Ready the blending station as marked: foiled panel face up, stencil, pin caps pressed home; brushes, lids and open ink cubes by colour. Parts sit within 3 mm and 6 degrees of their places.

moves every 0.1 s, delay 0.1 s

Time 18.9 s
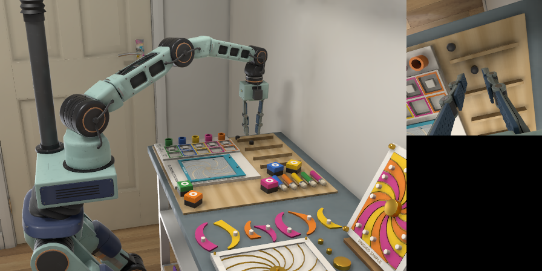C521 R547670692499600499597502526034e479584641

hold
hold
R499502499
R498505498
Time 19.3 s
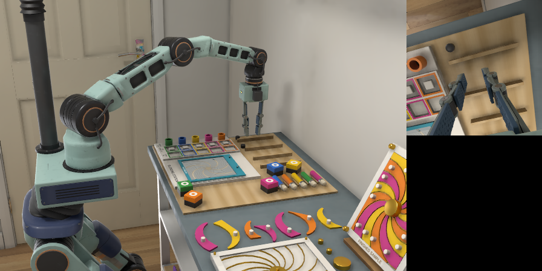C521 R547671692499600499597501526034e478584641

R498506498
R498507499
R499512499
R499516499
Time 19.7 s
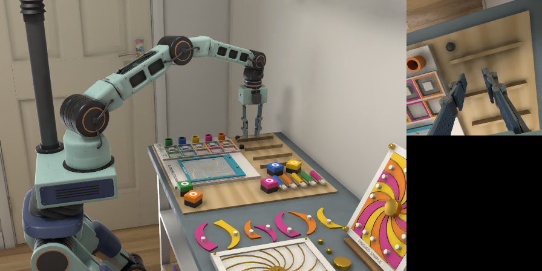C521 R546674691499600499597501526034e478583640

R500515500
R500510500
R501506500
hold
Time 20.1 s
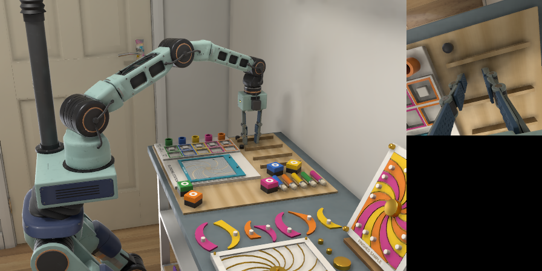C521 R546680691499600499597501526034e479585641

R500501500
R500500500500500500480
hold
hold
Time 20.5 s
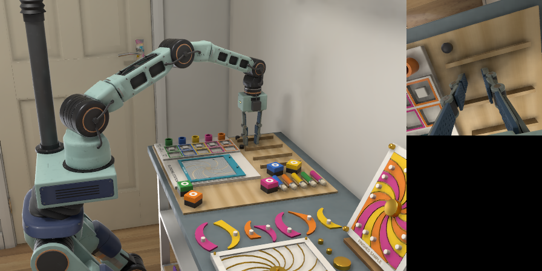C521 R546680691499600499597501526021e479585641

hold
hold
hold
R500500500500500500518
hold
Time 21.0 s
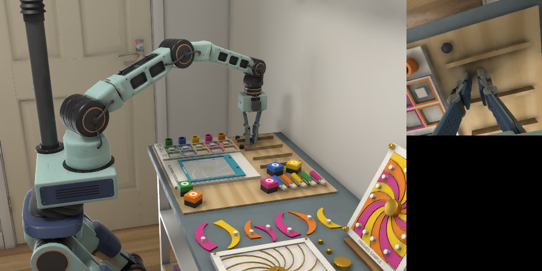C521 R546680691499600499597501526015e479585641

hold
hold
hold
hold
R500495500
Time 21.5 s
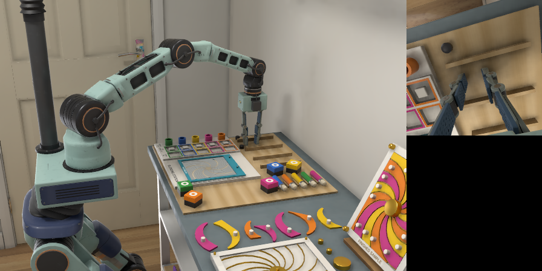C521 R546680691499600499597501526032e479585641

R500486500
R500479500
R500478500
R500484500
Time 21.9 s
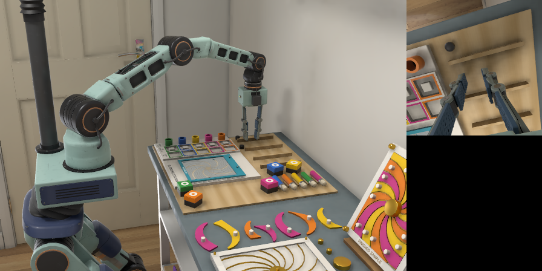C521 R546672691500600499597501526032e478582640

R500493500
hold
R500500500
hold
R498495502
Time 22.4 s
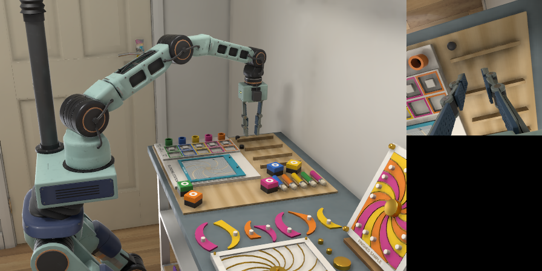C521 R546670691499600499597501526032e478581640

R496486504
R487484516
R472493532
R470507534
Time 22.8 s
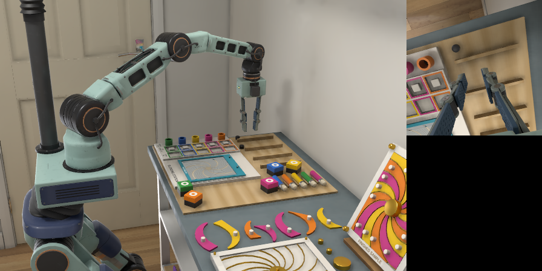C521 R542665696499600500597501526032e474580643

R481515522
R493514509
R498507503
hold
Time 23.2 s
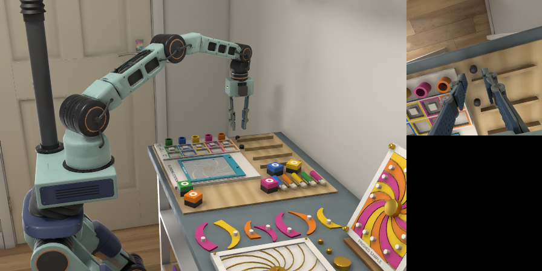C521 R535670705500600499597501526032e472583646

hold
hold
R500508500
R500516500e498506504
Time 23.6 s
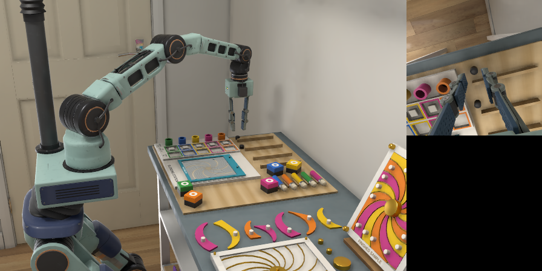C521 R535672705499600499597501526032e472583646

R500519500
R500515500
R500511499
R500508500
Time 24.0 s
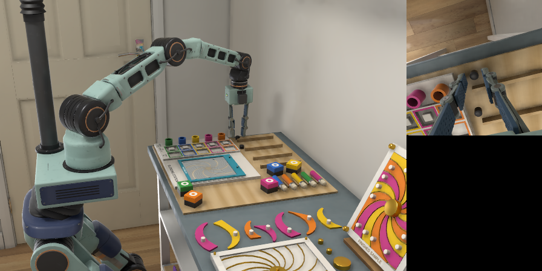C521 R535678705499600499597501526032e472585648

R500505500
hold
hold
R500500500500500500482
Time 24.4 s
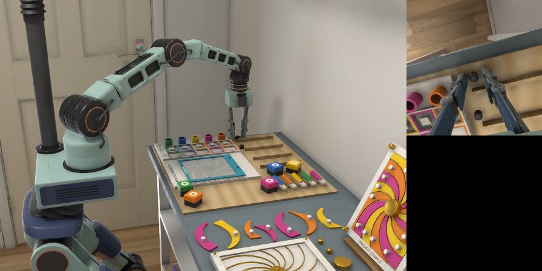C521 R535680705499600499597501526032e472586648

hold
hold
hold
hold
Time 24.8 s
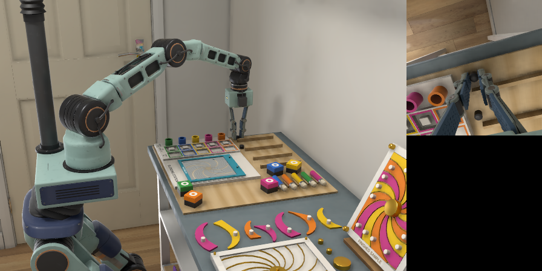C521 R534680705499600499597501526017e472586648

hold
R500489500
R500478496
R499475477
R497479456
